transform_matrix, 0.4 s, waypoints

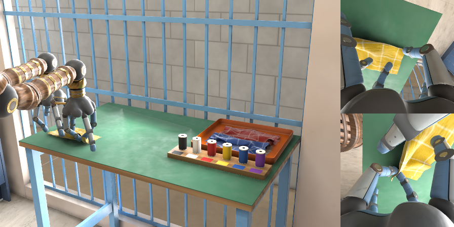R 691 0 7, 2 2 -100, 89 -46 1, 0, tips 0 -11 175, 116 0 177, 0 8 173, -116 0 177. L 717 185 12, -2 0 -100, -85 52 2, 50, tips 0 34 179, 143 0 160, 0 -35 179, -146 0 157. Base. Camera -390 -1065 618, 81 48 -33, 51 -86 -2
right matrix: 0.456 0.890 0.021 0.691 0.890 -0.456 0.018 0.000 0.026 0.010 -1.000 0.007; gripper: 0.000; thumb: 0.000 -0.011 0.175; index: 0.116 0.000 0.177; middle: 0.000 0.008 0.173; ring: -0.116 0.000 0.177
left matrix: -0.520 -0.854 -0.018 0.717 -0.854 0.520 0.000 0.185 0.010 0.016 -1.000 0.012; gripper: 0.050; thumb: 0.000 0.034 0.179; index: 0.143 0.000 0.160; middle: 0.000 -0.035 0.179; ring: -0.146 0.000 0.157
base: 0.000 0.000 0.000

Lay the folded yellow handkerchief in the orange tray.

right matrix: 0.468 0.881 0.067 0.693 0.880 -0.471 0.056 0.000 0.081 0.033 -0.996 0.019; thumb: 0.000 0.004 0.164; middle: 0.000 -0.015 0.156; ring: -0.115 0.000 0.177
left matrix: -0.513 -0.858 -0.012 0.715 -0.858 0.513 0.001 0.185 0.005 0.011 -1.000 0.019; gripper: 0.051; thumb: 0.000 0.035 0.179; index: 0.147 0.000 0.156; middle: 0.000 -0.036 0.179
